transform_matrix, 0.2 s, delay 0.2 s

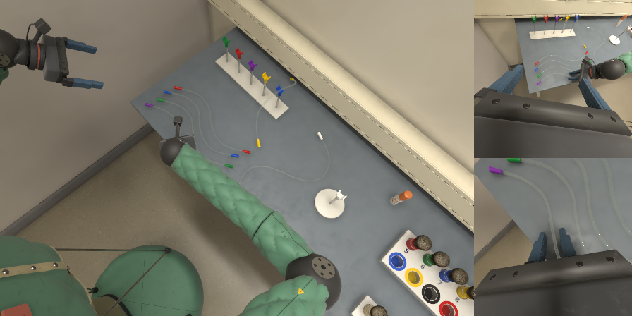R 565 278 16, 29 48 -83, 86 -51 0, 26. L 483 471 314, 71 -32 -63, -42 -91 -1, 110. Camera 423 -176 1006, 23 25 -94, 74 -67 0
right matrix: 0.421 0.860 0.288 0.565 0.711 -0.510 0.484 0.278 0.564 0.001 -0.826 0.016; gripper: 0.026
left matrix: 0.569 -0.417 0.709 0.483 -0.270 -0.909 -0.317 0.471 0.777 -0.011 -0.630 0.314; gripper: 0.110

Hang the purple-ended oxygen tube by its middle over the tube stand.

right matrix: 0.421 0.860 0.288 0.564 0.711 -0.510 0.484 0.279 0.563 0.001 -0.826 0.015; gripper: 0.000
left matrix: 0.568 -0.416 0.710 0.483 -0.271 -0.909 -0.317 0.471 0.777 -0.012 -0.630 0.315
